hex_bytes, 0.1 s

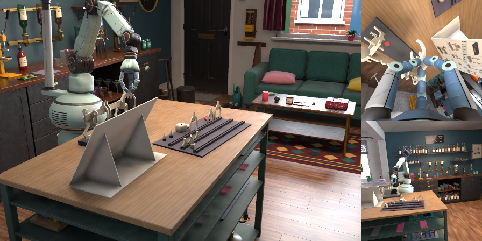R -252 441 1780, -2 92 -39, -4 -39 -92, 9, tips 0 -10 146, 12 6 146, -13 7 146. Base. Camera 683, 0 32 95, 100 0 0

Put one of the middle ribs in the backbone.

71E81B7B37F27AE8C4FFF800800800800800800800800800800800800
